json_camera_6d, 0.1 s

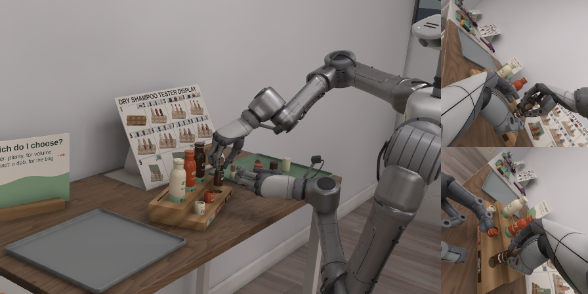R 2 53 1746, -29 85 44, -82 2 -57, 12, tips 16 36 134, 26 64 135, 6 64 135, -12 47 60. L 82 70 1689, -57 -26 78, 82 -10 57, 44, tips 14 -21 134, 26 -81 135, 7 -80 135, -11 -44 71. Base. Camera 1497, 7 -96 -28
{"right": {"position": [0.002, 0.053, 1.746], "rotation": [0.497, 0.523, -0.692, -0.819, 0.020, -0.573], "gripper": 0.012, "thumb": [0.016, 0.036, 0.134], "index": [0.026, 0.064, 0.135], "middle": [0.006, 0.064, 0.135], "ring": [-0.012, 0.047, 0.060]}, "left": {"position": [0.082, 0.070, 1.689], "rotation": [0.063, -0.961, -0.268, 0.818, -0.104, 0.565], "gripper": 0.044, "thumb": [0.014, -0.021, 0.134], "index": [0.026, -0.081, 0.135], "middle": [0.007, -0.080, 0.135], "ring": [-0.011, -0.044, 0.071]}, "base": [0.000, 0.000, 0.000]}

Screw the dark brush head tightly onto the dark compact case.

{"right": {"position": [-0.001, 0.056, 1.748], "rotation": [0.451, 0.535, -0.714, -0.846, 0.001, -0.533], "gripper": 0.000, "thumb": [0.015, 0.058, 0.126], "index": [0.024, 0.054, 0.131], "middle": [0.006, 0.054, 0.130], "ring": [-0.012, 0.047, 0.060]}, "left": {"position": [0.082, 0.070, 1.689], "rotation": [0.063, -0.961, -0.269, 0.818, -0.104, 0.565], "gripper": 0.044, "thumb": [0.014, -0.020, 0.134], "index": [0.025, -0.082, 0.136], "middle": [0.007, -0.080, 0.135], "ring": [-0.011, -0.044, 0.072]}, "base": [0.000, 0.000, 0.000]}
